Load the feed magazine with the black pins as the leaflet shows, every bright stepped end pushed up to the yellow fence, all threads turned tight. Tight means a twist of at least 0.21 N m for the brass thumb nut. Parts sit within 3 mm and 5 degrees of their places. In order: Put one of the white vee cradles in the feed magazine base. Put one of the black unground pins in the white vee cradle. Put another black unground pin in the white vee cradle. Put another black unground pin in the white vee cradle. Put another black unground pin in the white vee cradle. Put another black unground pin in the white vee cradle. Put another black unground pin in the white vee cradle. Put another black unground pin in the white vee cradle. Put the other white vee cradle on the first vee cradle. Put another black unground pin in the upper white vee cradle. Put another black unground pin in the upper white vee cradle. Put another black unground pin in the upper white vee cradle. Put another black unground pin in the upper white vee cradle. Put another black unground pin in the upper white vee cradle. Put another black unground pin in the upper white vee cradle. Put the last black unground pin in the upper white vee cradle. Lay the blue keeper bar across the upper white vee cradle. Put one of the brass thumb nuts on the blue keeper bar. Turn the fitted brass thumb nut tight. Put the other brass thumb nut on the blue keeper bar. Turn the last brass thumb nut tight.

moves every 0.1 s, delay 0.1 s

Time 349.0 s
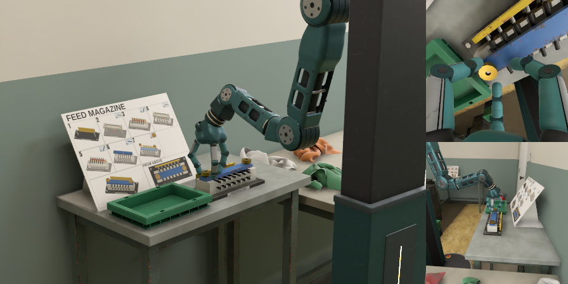C515 R494655739500600501595500470047t500466653i527516652m473515652e552610683

R518501498t500505498
R517501491t500507498
R513501483t500508498
R506500478
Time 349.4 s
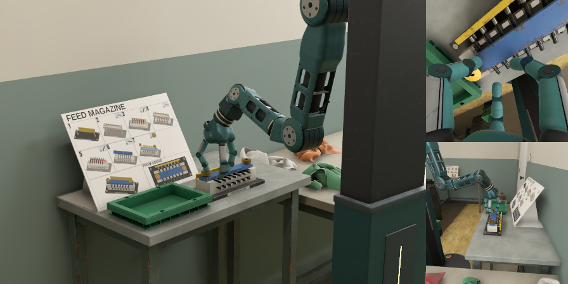C515 R501655740500600501595500469048t500465653i527516652m473515652e555611681

R496500476t500504499
R488501481t500500501
R483501491t500498501
R482501499t500495501
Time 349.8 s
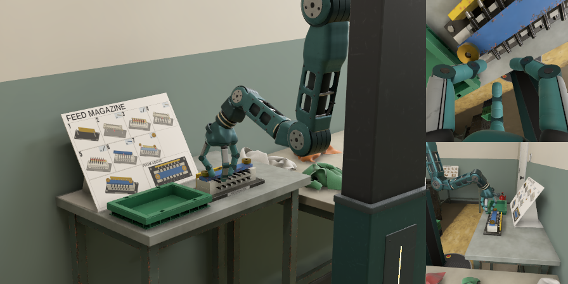C515 R501655732500600501595500469042t500474651i527516652m473515652e557612676

R484500506t500496501
R486499512t500493502
R491499516t500493502
R496499520
